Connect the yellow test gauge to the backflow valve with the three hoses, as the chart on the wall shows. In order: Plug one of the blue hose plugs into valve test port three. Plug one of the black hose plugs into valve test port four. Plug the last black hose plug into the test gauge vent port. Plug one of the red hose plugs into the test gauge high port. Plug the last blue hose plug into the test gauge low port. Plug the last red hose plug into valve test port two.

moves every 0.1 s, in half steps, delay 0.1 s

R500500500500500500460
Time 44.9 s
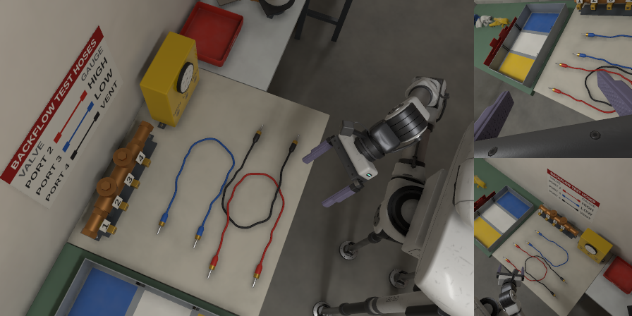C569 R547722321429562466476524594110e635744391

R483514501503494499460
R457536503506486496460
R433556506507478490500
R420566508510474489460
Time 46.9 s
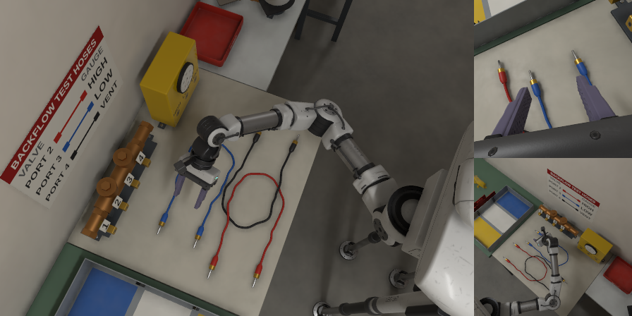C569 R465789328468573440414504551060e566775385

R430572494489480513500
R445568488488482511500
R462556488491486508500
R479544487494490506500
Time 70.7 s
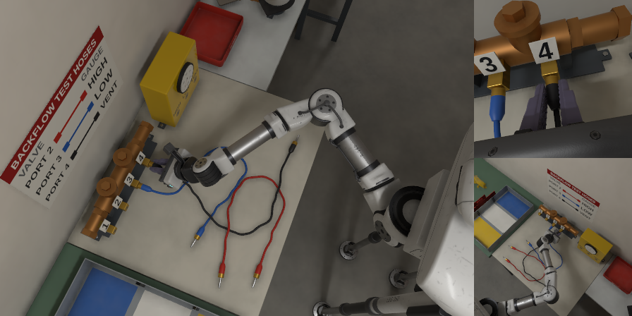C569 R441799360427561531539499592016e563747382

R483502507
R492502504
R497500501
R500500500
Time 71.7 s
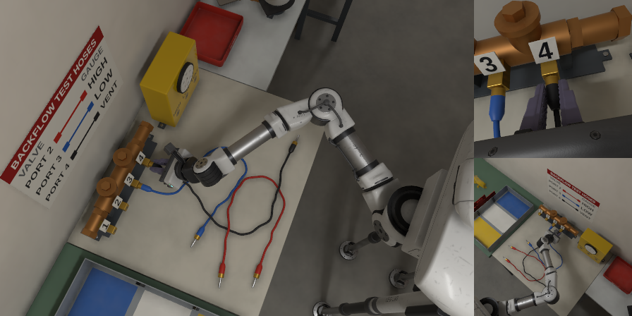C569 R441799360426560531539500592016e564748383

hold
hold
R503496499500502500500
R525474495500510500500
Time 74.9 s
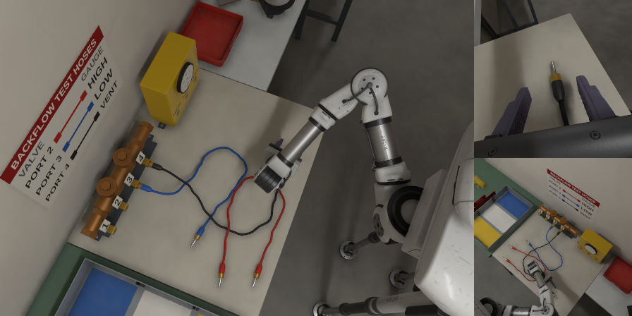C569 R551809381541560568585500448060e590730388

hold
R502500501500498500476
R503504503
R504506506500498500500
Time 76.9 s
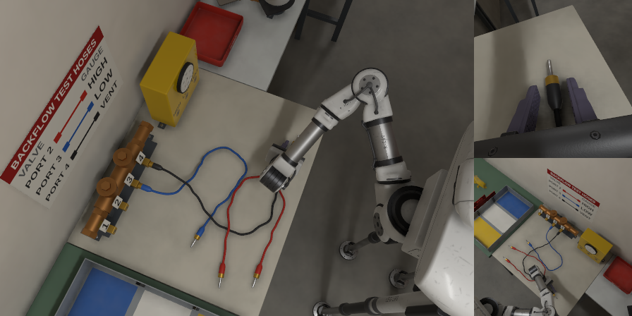C569 R554816384538560570588500452036e592733390

R500500500
hold
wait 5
R500500500500500500464
hold
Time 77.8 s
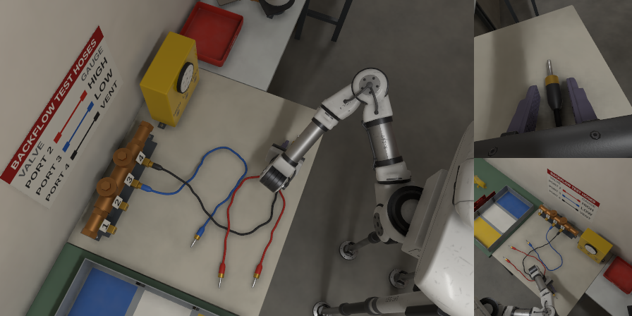C569 R554816384538561570588500452036e592733390

hold
hold
hold
hold
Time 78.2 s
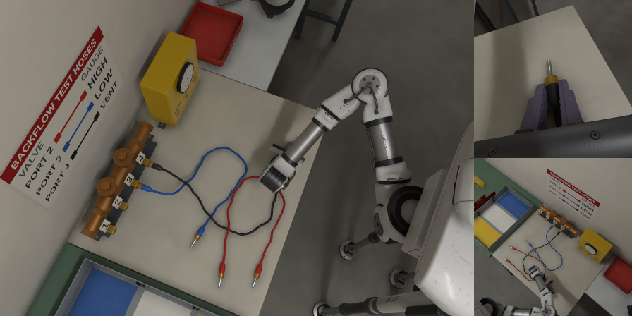C569 R554816384538561570588500452016e592733390

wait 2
R494476504500490500500
R487452513500478500500
R476446522499470502500
R464452528500464500500e544474495
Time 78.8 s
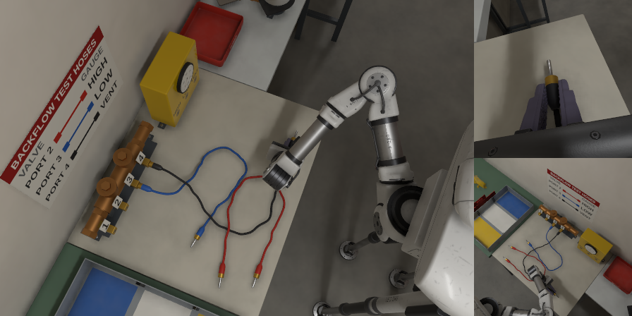C569 R551808386528561574593500464016e597725388

R455464534500462500500e547496505
R452474539500460500500e549512510
R449482542502460501500e547518511
R446488544501460503500e546528513
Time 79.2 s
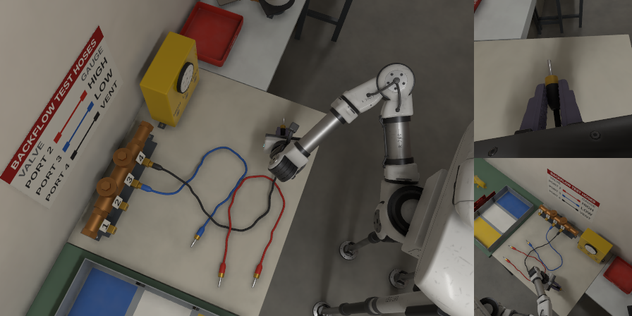C569 R541802395506561579600499493016e607727389

R444490543499460502500e548534513
R445492541499460502500e549536512
R445492541501462503500e547540511
R444492543501462503500
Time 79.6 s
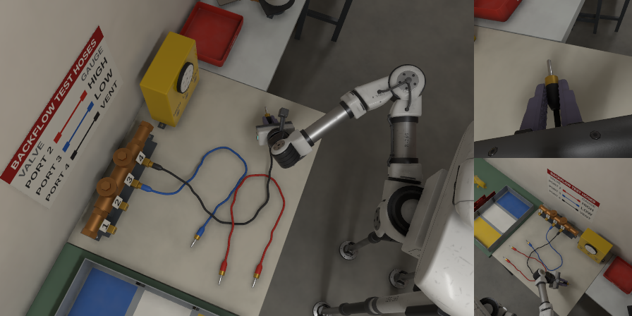C569 R529800404483561577598500521016e617734392

R445492541500460500500
R447492540500460500500
R445492539499460502500
R445492539499460502500
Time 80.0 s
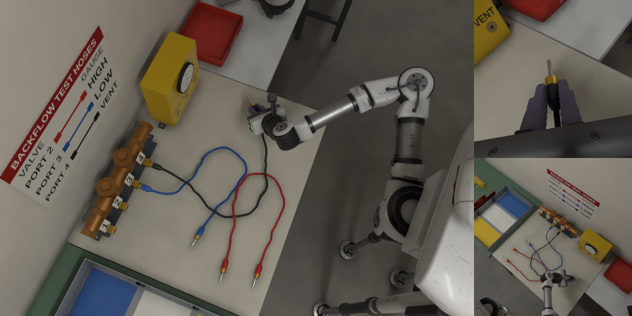C569 R517798413461561569587500549016e624736392

R445494539499460502500e515502499
R446494537499460502500
R444494537500462500500
R442498536498462499500
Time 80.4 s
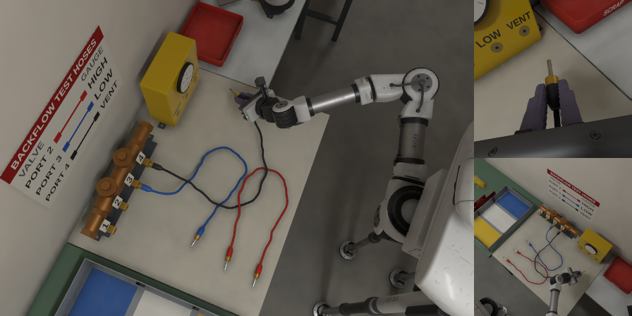C569 R505796421443561556570499572016e625737392

R438502535497462501500
R438502535499462502500e473508506
R441506532499468502500e465520510
R445508526499474502500
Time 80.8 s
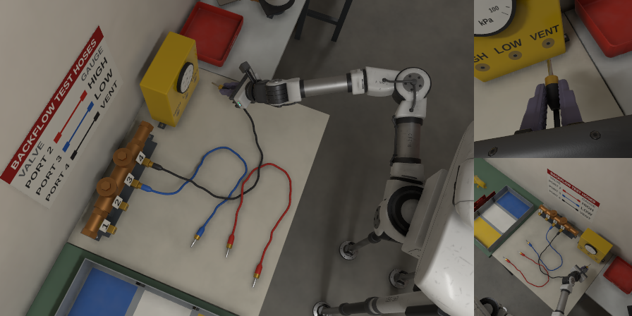C569 R492797429431561538548500588016e619739393

R454510519500480500500
R467508512500486500500
R483504507
R495502503
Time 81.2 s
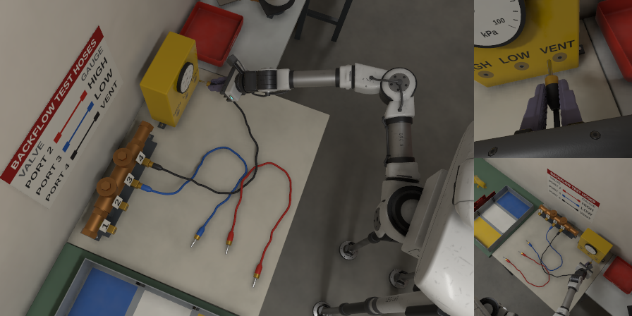C569 R485798432427561530538500592016e613741394

hold
hold
R500512506
R500524515
R498530518
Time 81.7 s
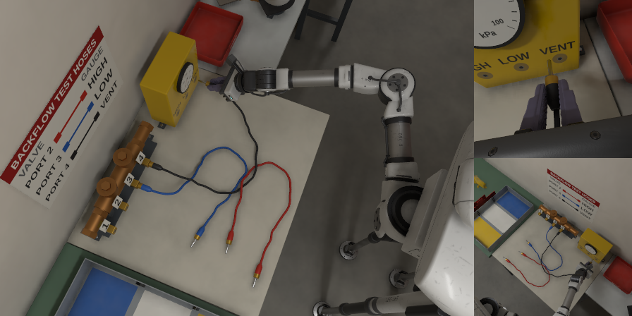C569 R485800433427561530538500592016e612743395

R497528516
R496520513
R493512510
R491506508
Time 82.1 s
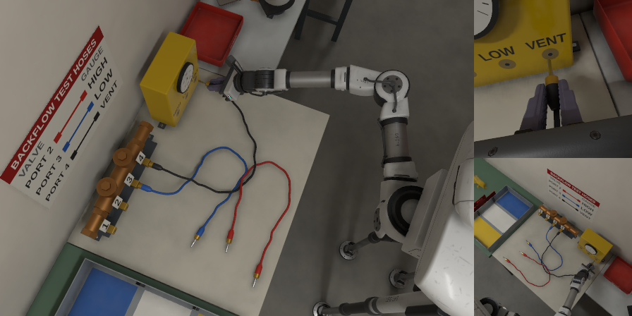C569 R484805436427561530538500592016e610746395

R490502505
R490500505
R490500505
R489500503
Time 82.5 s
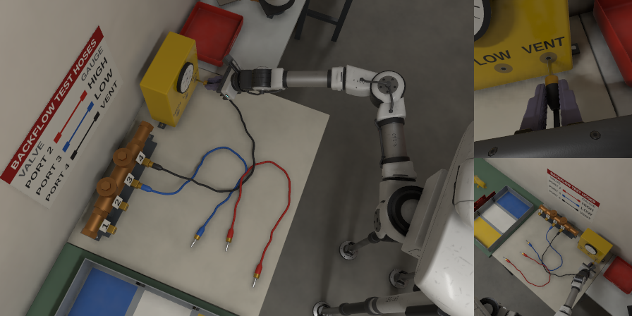C569 R482806437427561530538500592016e608747396

R488500505
hold
R497500501
hold
